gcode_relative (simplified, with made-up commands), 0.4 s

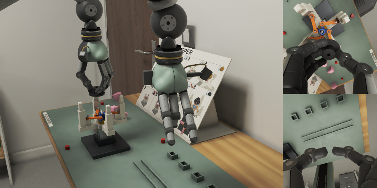R 501 -288 182, 0 0 -100, -26 -97 0, 8, tips 0 -13 129, 23 103 129, 0 12 131, -23 101 130. L 427 34 198, 0 1 -100, -78 62 1, 21, tips 0 18 145, 23 -13 145, 0 -20 147, -23 -13 145. Base. Camera 172 -856 479, 40 86 -32, 90 -43 -4

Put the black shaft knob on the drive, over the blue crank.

T1 G91 G1 X0.0 Y-0.5 Z-0.1 A0.0 B0.0 C0.0 S7.9
T2 G91 G1 X-0.5 Y-27.6 Z-31.5 A0.3 B-0.2 C11.1 S5.7
T2 M100 (thumb) 0.0 1.0 0.5
T2 M100 (index) 0.0 -0.9 1.0
T2 M100 (middle) 0.0 -1.1 1.0
T2 M100 (ring) 0.0 -1.2 0.0
